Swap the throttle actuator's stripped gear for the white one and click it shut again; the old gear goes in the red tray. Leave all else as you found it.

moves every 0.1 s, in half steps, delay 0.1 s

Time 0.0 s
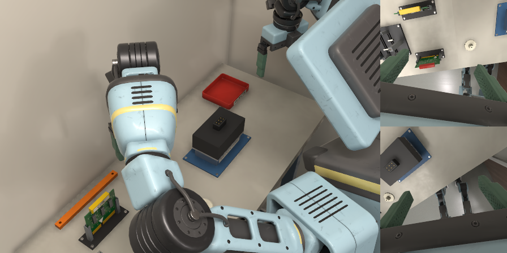C544 R557674491500600500585500552110e631637496 L474670414500600499584501554110e491635342

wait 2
L499500498
L497500497502498499500
L495500493506498498500
L495502491507498497500e500508483
L494502489507496497500e503508480
L491502488509496496500e502514476
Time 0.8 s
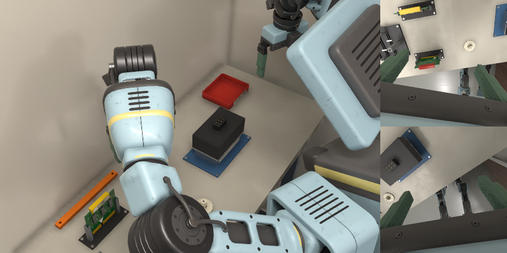C544 R556674491500600500585500552110e631637496 L473670412501600503584497555110e491637338

L491504486511496496500e500520472
L491506486513494495500e499522470
L491506486515494494500e499526468
L491508488515496494500e499530468
L492510490517496494500e497536469
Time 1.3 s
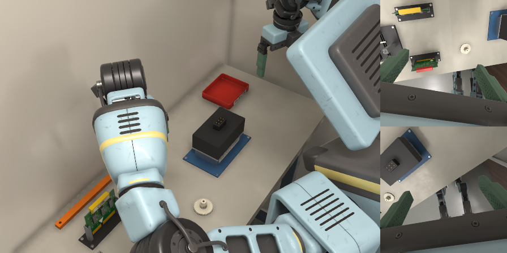C544 R557674491500600500585500552110e631637496 L470671409505599516580487558110e491643330

L493512492519496493500e497540469
L494512496520498490500e496544472
L496514501522498490500e493548475
L500514506524500489500e490552480
L503514514524502489500e492550484
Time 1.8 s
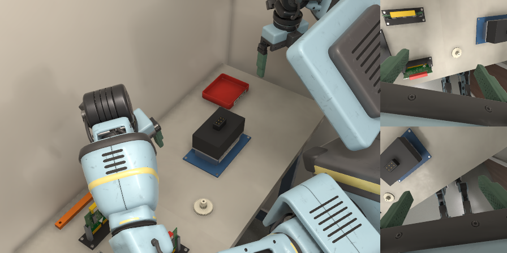C544 R557674491500600500585500552110e631637496 L469675408513593534577469556110e489656323

L506514521524504489500e488554492
L511512528524504489500e486558497
L517508534524506489500e484558504
L522506541524510491500e482558513
L526502546524512489500e480554520
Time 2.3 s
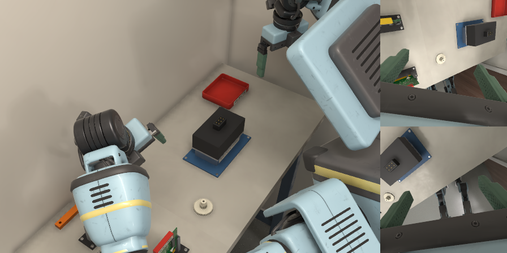C544 R557674491500600500585500552110e631637496 L472678415524581553575450543110e485671324

L530502551521512488500
Re500500500 L534508549514510486500e478546538
L536514550504508483500e477540545
L541518551495506481500e475532557
L545524551487508482500e475528565
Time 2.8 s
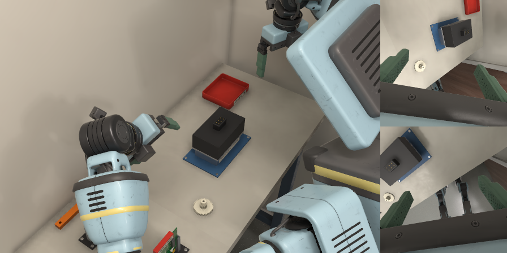C544 R557673491500600500585500552110e631637496 L481680429539570559571436529110e479683335

L547522551482508486500e476520573
L552518551479508489500e480512576
L557514549478508493500e483502579
L558510546478508500500e487492578
L558506544478508504500e491482576
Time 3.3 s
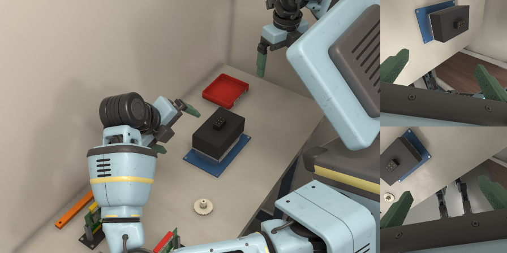C544 R556674491500600500585500552110e631637496 L495685442550575543567435536110e473685356

L556504541477506507500e495472577
L554500535476506511500e499464571
L552500529478504515500e504458571
L546498525479502517500e507458564
L540498521479500519500e509456558
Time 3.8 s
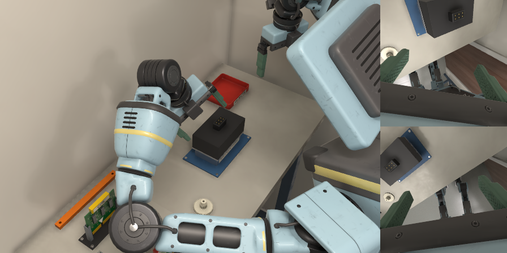C544 R557674491500600500585500552110e631637496 L510686452544587523574451545110e474676376

Re499500498 L535496519483498522500e514452553
L532498516483498523500e516452547
L527494513485496523500e519450544
L521494509487496522500e519450533
L517496506489494521500e519454527
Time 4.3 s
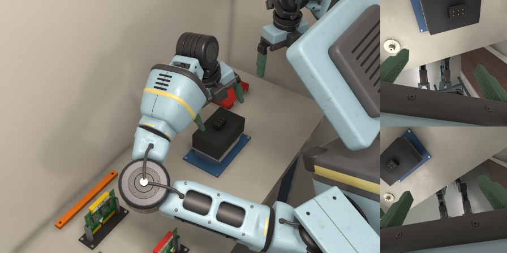C544 R557674491500600500585500552110e631637496 L518684457524597509581475553110e478662388

L513494506491494521500e519462527
L510494505493494520500e517468523
L508494503494496517500e517466517
L505494502495496515500
L503496503496496512500
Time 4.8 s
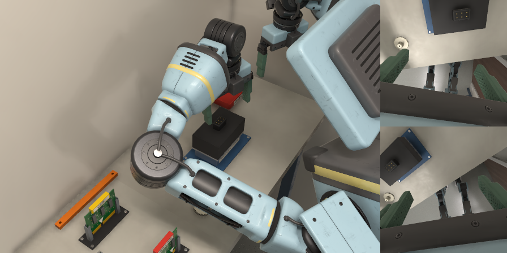C544 R557674491500600500585500552110e631636496 L521683458506600502581494558110e483653394

L503498503497496508500e509484507
L503498501498498505500
hold
hold
hold
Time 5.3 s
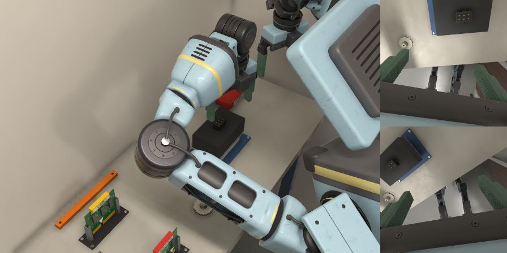C544 R557674491500600500585500552110e631637496 L522682458500600500580500560110e484651395

B500501502
B502507511
B503515525
B505523539
B506528549
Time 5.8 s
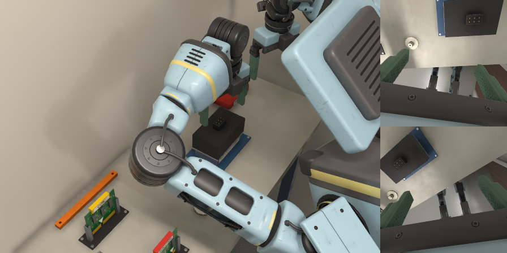C544 R545674485500600500582500558110e618637494 L512682450500600500576500566110e478651384

B506530552
B505529550
B505525543
B504518531
B502510517
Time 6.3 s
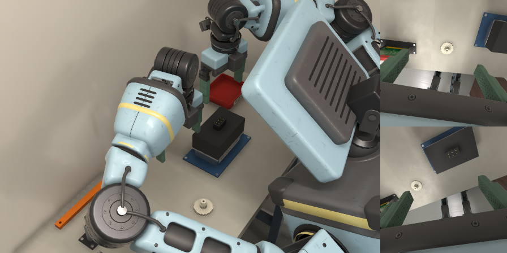C544 R514674465500600500571500571110e586637487 L488682424501600500563499577110e467651354

hold
hold
hold
hold
hold
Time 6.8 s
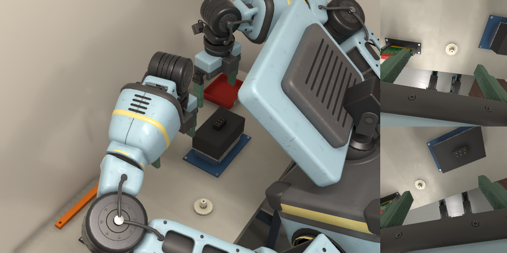C544 R514674464500600500570500571110e585637486 L488682424500600500563500578110e467651353

hold
hold
R514506525500510500460
R526514552500520500460 L501502504500500500460
R536520578500530500460 L513506523500500500460
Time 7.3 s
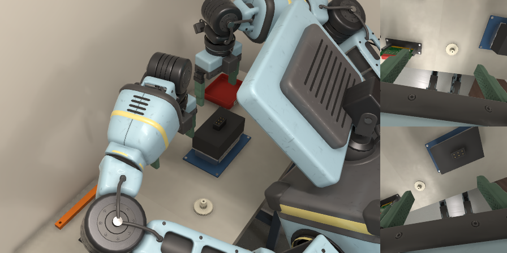C544 R516675469500600500575500566091e588637490 L488682423500600500563500578109e467651353

R543522591500534500460 L528512545500498500460
R547524596500536500460e561512543 L540518566500498500470
R547524596500536500469e559512537 L547522578500496500500
R547522596500536500500e556514534 L551524583
R547524596500536500500e553516531 L552524585500498500500
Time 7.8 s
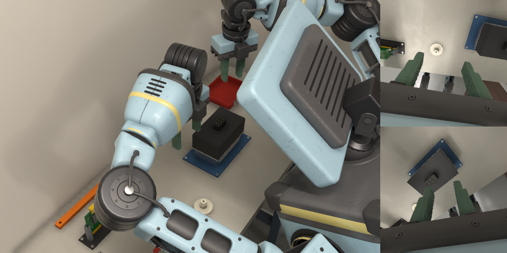C544 R528681494500600500593500538032e603641501 L498687441500600500561500579064e472650371

R546524594500536500500 L550524586500496500500
R546524594500536500500 L549524584
R546522594502536499500 L550522581502498499500e548504576
R546522592502536499500 L551524583502496499500e555506577
R537518574500536500500 L549522584e561510575
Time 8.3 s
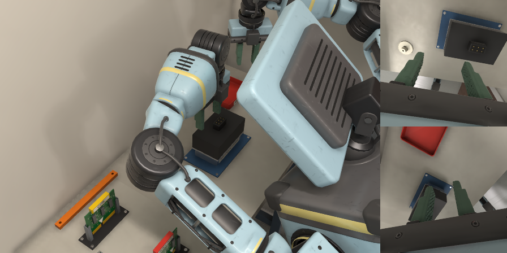C544 R541688519500600500600500505032e616647507 L512693464501600499558500581064e484651393

R526514552500536500500 L547522578501498502500e565510569
R513508527500536500500 L539518562501498502500
R503502507502534499500 L528512545
R499498498502522499500 L513506523
L503502507
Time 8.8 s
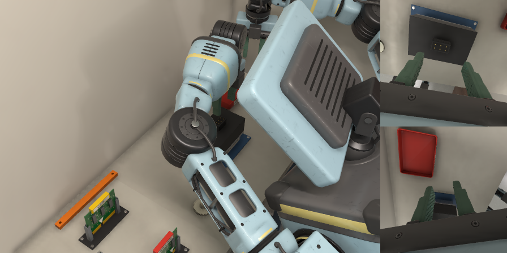C544 R545690527500600500597500475032e618648508 L521698479500600499557501582064e498654406

hold
hold
R500500500500516500500 L494524496500500500494
R499500498500530500500 L488548490
R497500499500536500500 L485558489
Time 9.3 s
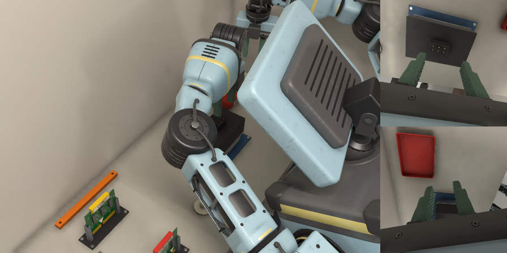C544 R545690526500600500593500464032e618648508 L520703478500600499557501582058e495657405

R498500501500536500500e500490496 L491554493
R501500502500530500500 L496548495
R502500499500522500500 L499542498
L500524500
R500500500500504500500 Le499500498
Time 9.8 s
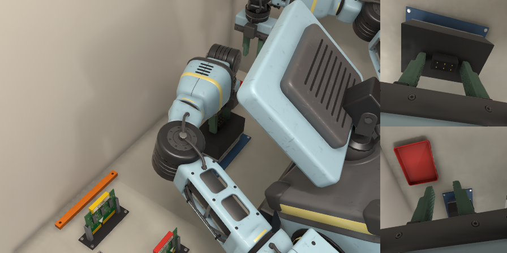C544 R545690526500600500582500443032e618646508 L518714477500600499557501582058e491663405

hold
L500498500500500500460
L500500500500500500460
L500500500500500500460
L499500498500500500460
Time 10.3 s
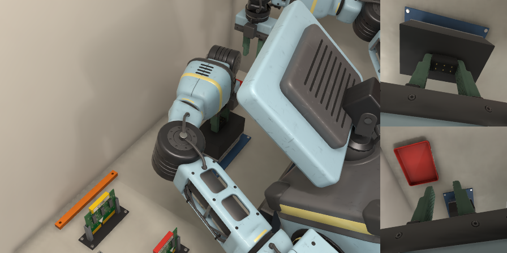C544 R545690526500600500582500443032e618646507 L518714477500600500557500582039e492662404

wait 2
L500492500
L500482500
L499470498
L499464498
L500450500
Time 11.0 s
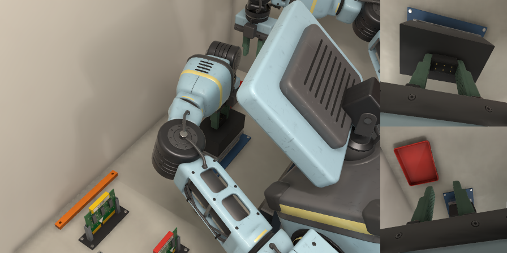C544 R545690526500600500582500443032e618646507 L518709477500600500557500582039e492660404

L497428499e513460495
L486418480e498454479
R499502496 L470424456e476458460
R486508473 L453448432e451474439
R471514447 L443468419e437484425
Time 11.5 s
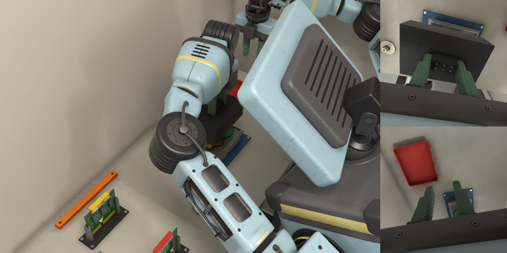C544 R544690524500600500582500443032e617646507 L513691468499600500557500582039e488650396

R460520423 L438486410e434496416
R453522411 L439492412e439500414
R450526403 L439496412e445506412
R449526404 L439494412e453504411
R451528405 L439494412
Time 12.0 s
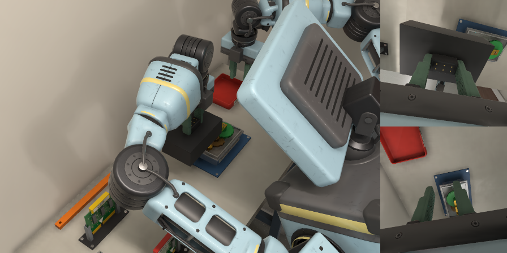C544 R531697501500600500582500443032e608645504 L496689444500600500557500582039e472650372

R452528407 L439492412
R453536409 L439494412
R455544416e446504476 L439496412
R468548439e459508481 L439496412
R482546464e476514492 L439494414e489514410
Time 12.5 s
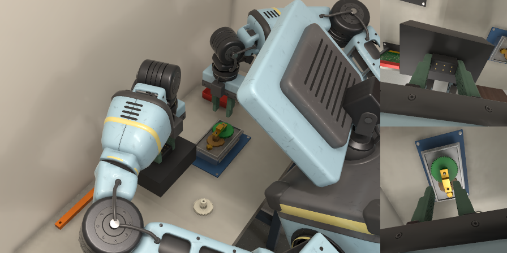C544 R519707479500600501582500443032e593646498 L479687420500600500557500582039e465655348

R494530485 L439492414e496514410
R499510496 L441492413e500516415
L441494413e502524416
L441494418501500502500e507520422
L454496434
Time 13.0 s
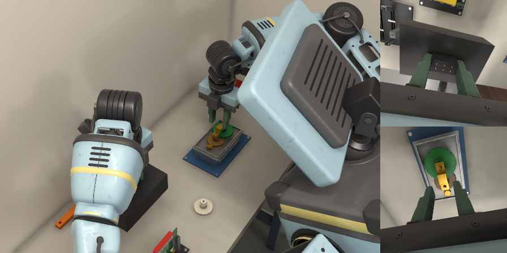C544 R518711477500600500582500443032e591647498 L463686397500600500557500582039e465660325

L467496453
L483498477
hold
L500500500
hold
R501502502
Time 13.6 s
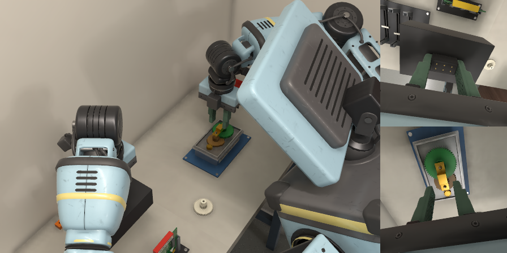C544 R518711477500600500582500443032e591647498 L459685390500600500557500582039e466661320

R505514507
R509528512498502501500
R506536511
R502534506
R500522500
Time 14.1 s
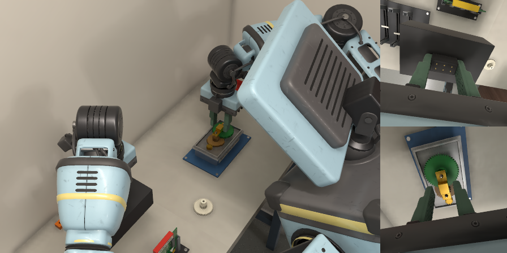C544 R520718479500600499582500442032e592651500 L459686390500600500557500582039e466661320

hold
hold
R500498500500500500468
hold
hold
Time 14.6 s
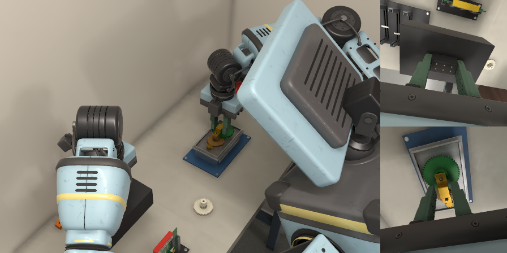C544 R520719479500600499582500442016e592651500 L459686390500600500557500582039e466661320

R500500500
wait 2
R500478500
R505456496
R526460479
R549484460e531472503
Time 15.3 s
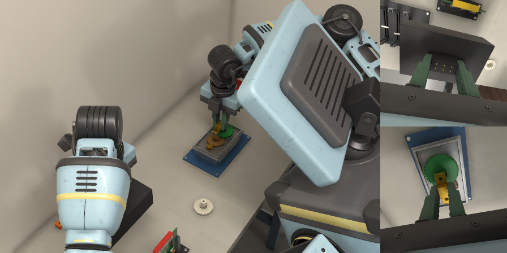C544 R521713478500600500582500442015e594648500 L459686390500600500557500582039e466661320

R563510452
R568532448
R567546447500498500500
R564550450
R556560455e504508505
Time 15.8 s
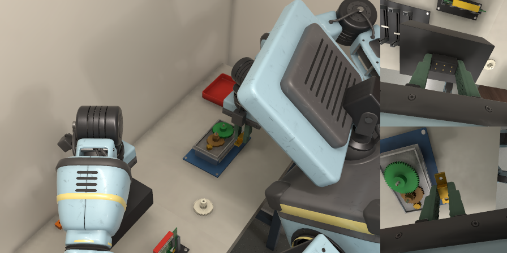C544 R537719464499600500582501443015e602646503 L459686390500600500557500582039e466661320

R545568466 L500498500
R524560480
R510548492
R503534497
R502526499
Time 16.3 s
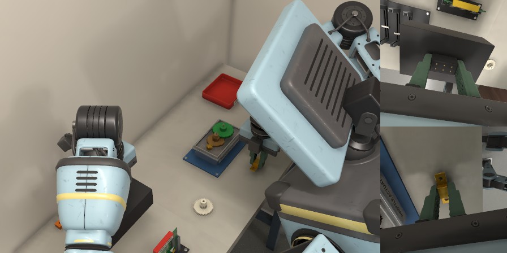C544 R545735458500600500582500443015e600651504 L459685390500600500557500582039e466661320

R500514500
hold
hold
R500502500500500500517
hold
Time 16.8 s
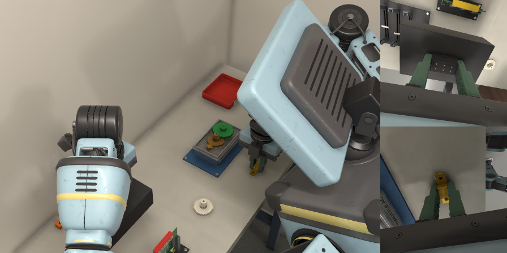C544 R546737458500600500582500443016e599652504 L459685390500600500557500582039e466661320

R500500500
hold
R498484501
R498456501
R492432512500500500504e521466492
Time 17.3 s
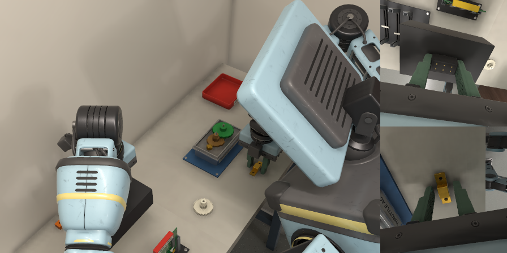C544 R545735458500600500582500443032e600650504 L459685390500600500557500582039e466661320

R475424529e521466492
R454428548
R440440561
R433454572
R430462574500502500500
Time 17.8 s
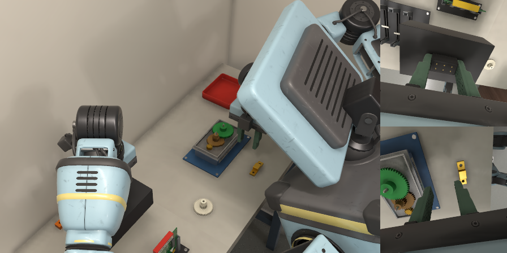C544 R535717469500600500582500443036e602646503 L459685390500600500557500582039e466661320

R438478567e470506490
R454502548
R473514530
R490512512
R497504503
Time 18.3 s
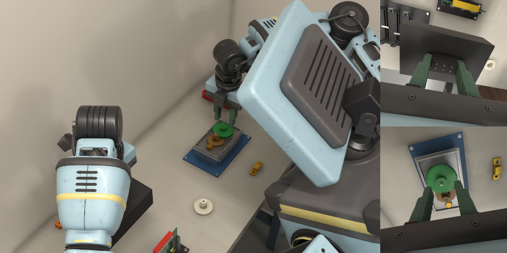C544 R522715483500600499582499442036e596649501 L459685390500600500557500582039e466661320

hold
hold
R502512499
R502526499
R502534499
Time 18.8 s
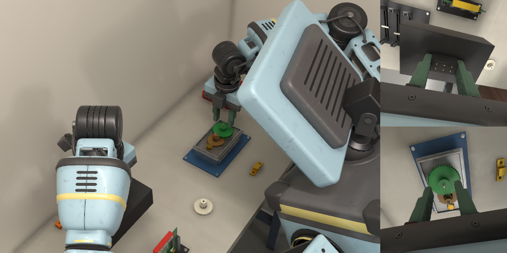C544 R522717483500600500582500442036e596650502 L459685390500600500557500582039e466661320

R499530498
R499518498
hold
hold
R502500499500500500464
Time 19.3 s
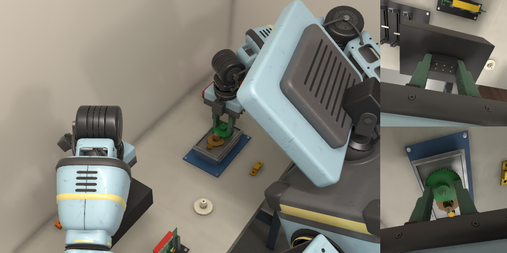C544 R522722482500600500582500442036e595652502 L459685390500600500557500582039e466661320

hold
hold
hold
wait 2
R500484500
R500468500
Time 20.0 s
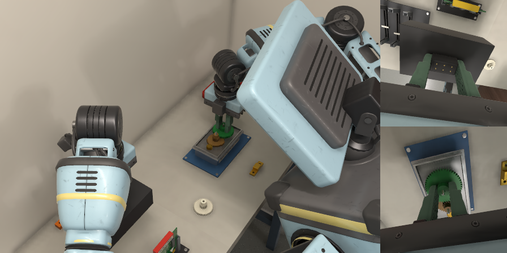C544 R522721482500600500582500442019e595652502 L459685390500600500557500582039e466661320

R500452500
R502444495
R510454464e503466486
R517474427
R523502403
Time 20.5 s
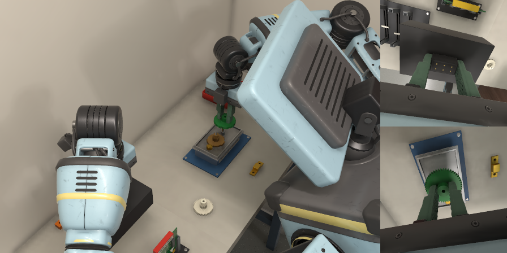C544 R524710477500600500582500442019e597645500 L459685391500600500557500582039e466661320

R524524399
R524538401
R524546401499498498500e465494475
R522558410e460500474
R517568427e457512478
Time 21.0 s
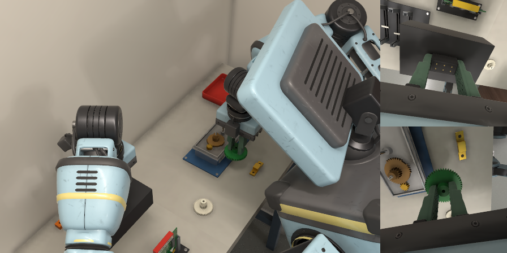C544 R530718450500600500582500443019e588643494 L459685390500600500557500582039e466661320

R512572453e462522484
R506564476
R503548490
R501532497
R500516500
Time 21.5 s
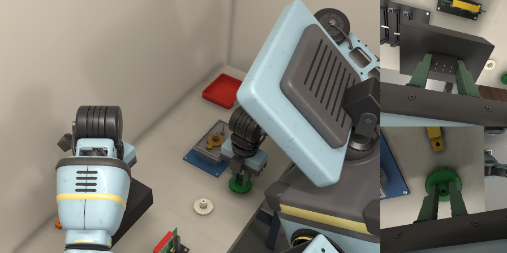C544 R532734441501600500582500443019e581649491 L459685390500600500557500582039e466661320

hold
hold
R500502500500500500517
hold
hold
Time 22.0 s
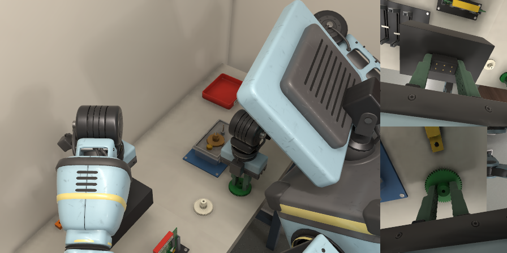C544 R532735441500600500582500443035e581649491 L459685390500600500557500582039e466661320

hold
R501484502
R501456502
R495436510
R485432529
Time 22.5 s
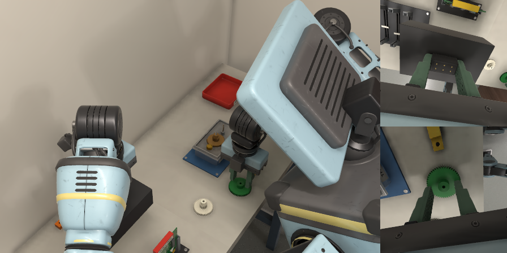C544 R532727442500600500582500443036e584646492 L459685390500600500557500582039e466661320

R476442550500500500494
R469456565e527492515
R465466576e520498514
R463470578500502500500e513504512
R462474579e508508510
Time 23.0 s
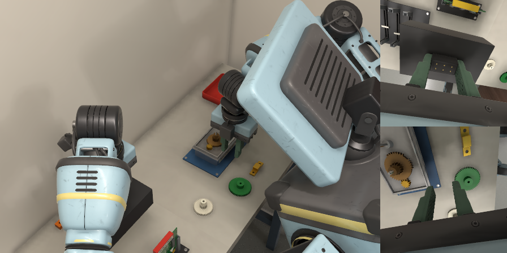C544 R524715459500600500582500443030e590644495 L459685390500600500557500582039e466661320

R463478578
R468490568
R477508547
R488516524
R495510508
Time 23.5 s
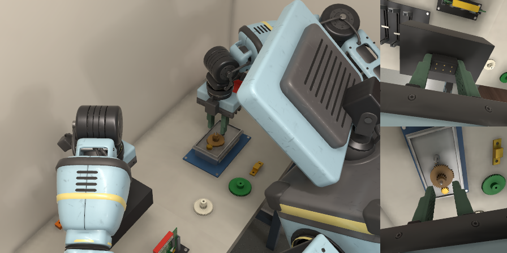C544 R517714475500600500582499442030e589648497 L459685390500600500557500582039e466661320

hold
hold
R502514499
R502528499
R502532499
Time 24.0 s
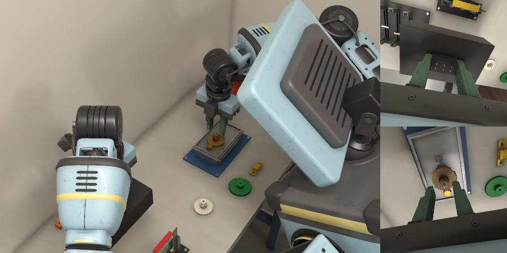C544 R517718475500600500582500442030e589650498 L459685390500600500557500582039e466661320

R502528499
R500518500
hold
R500500500
R500498500500500500470
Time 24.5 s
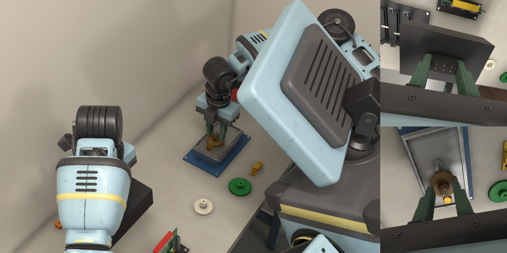C544 R517722475500600500582500442030e588652498 L459685390500600500557500582039e466661320

hold
R500500500
hold
hold
hold
R500482500
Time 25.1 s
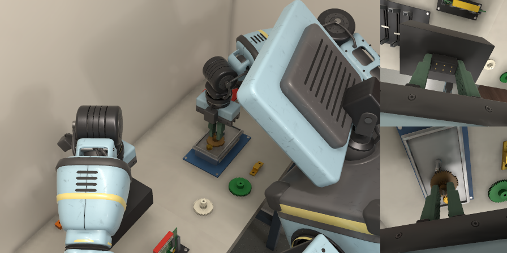C544 R517721475500600500582500442013e588652498 L459685390500600500557500582039e466661320

R500462500
R500442500e509468490
R502434506
R507448540
R513474580
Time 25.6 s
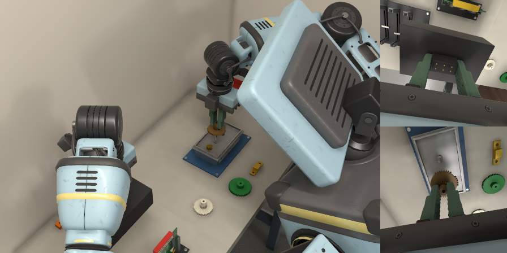C544 R517708478500600500582500442013e591646497 L459685390500600500557500582039e466661320

R516500603
R516514609
R518522609
R518522609e522522519
R517526607
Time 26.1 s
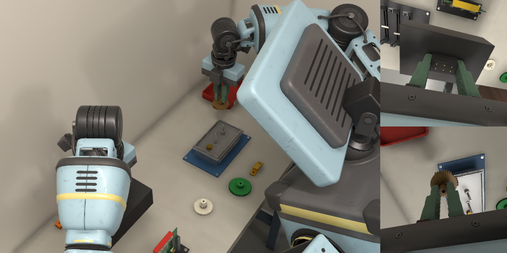C544 R522711507500600499582499442013e599652504 L459685390500600500557500582039e466661320

R516528605
R516534605
R515536601
R513538579
R508536555
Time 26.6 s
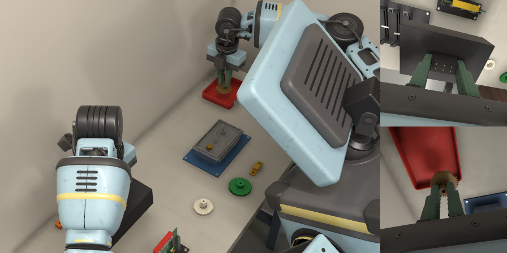C544 R527720533500600499582499442013e599661507 L459685391500600500557500582039e466661320

R504522526
hold
hold
hold
R500516500
R500532500
